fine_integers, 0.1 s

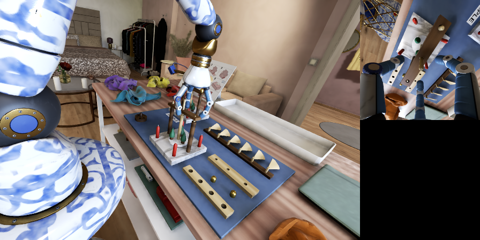R 469 67 180, -4 2 -100, 100 4 -4, 74, tips 0 -45 147, 38 22 146, -39 22 147. Base. Camera 129 -324 408, 54 70 -47, 82 -55 14
46921,6696,18034,-21491,-22338,267,7354,0,-4535,14681,3847,2203,14641,-3857,2246,14678,0,0,0

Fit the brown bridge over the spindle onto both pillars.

46883,6705,18831,-21534,-22382,286,7409,0,-4509,14695,3881,2215,14634,-3907,2268,14681,-3,4,0
